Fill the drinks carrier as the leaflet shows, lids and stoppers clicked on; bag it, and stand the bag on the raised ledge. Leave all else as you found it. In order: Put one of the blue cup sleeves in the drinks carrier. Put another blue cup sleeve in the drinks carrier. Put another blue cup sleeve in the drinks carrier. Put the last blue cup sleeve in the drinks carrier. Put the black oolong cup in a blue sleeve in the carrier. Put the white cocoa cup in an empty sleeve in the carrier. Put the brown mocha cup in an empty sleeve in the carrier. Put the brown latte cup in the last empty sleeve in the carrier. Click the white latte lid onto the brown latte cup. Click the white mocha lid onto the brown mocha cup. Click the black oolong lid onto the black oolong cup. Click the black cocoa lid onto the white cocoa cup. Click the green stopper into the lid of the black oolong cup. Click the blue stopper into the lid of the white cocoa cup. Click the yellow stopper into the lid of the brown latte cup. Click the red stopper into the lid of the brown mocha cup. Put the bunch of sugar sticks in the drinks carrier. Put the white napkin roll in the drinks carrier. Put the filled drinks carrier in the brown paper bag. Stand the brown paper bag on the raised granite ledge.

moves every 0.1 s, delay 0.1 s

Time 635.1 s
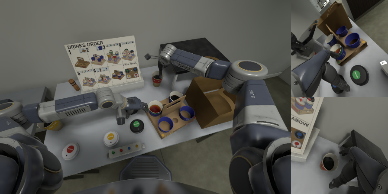C556 R525635398500600499506501600096t515488623i523606624m506606626r490540566l479539559e577567315 L486646320500600500408500461096t515512623i523395624m506394626r490460566l478461559e389583284 E500556

L473531484e487499475
L486516490
L497504496
hold
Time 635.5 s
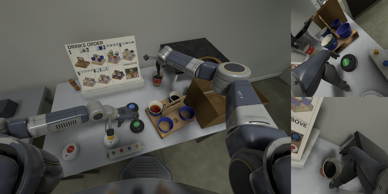C556 R524639403500600500505500600096t515488623i523606624m506606626r490540566l479539559e572570316 L475658314500600500408500461096t515512623i523395624m506394626r490460566l478461559e384584273 E500556

R501500500
hold
hold
R500498497
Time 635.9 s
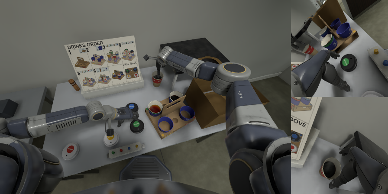C556 R524639403499600500505500600096t515488623i523606624m506606626r490540566l479539559e572570316 L475658314500600499408500461096t515512623i523395624m506394626r490460566l478461559e383584273 E500556

hold
hold
hold
hold
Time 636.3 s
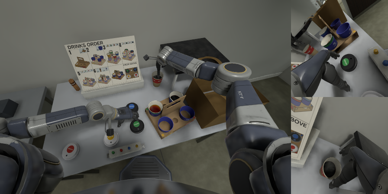C556 R524639403499600500505500600096t515488623i523606624m506606626r490540566l479539559e572570316 L475658314500600499408500461096t515512623i523395624m506394626r490460566l478461559e383584273 E500556

hold
hold
hold
hold
